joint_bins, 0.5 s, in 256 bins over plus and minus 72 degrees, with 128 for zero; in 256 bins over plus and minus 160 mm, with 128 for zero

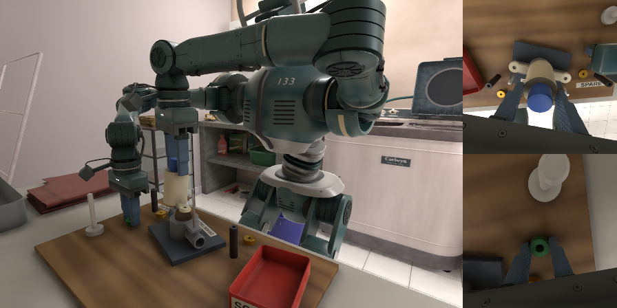R joints 92 34 -106 95 -90 74 -122, 477 -142 828, 0 1 -100, 5 -100 -1, 28. L joints 107 16 -97 92 -73 87 -117, 433 7 983, -1 0 -100, -22 -98 0, 49. Torso joints 337. Base. Camera 714 437 1125, -70 -68 -23, -70 72 0

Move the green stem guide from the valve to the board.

128 128 128 128 128 128 128 86 124 135 126 116 126 132 110 65 128 128 128 128
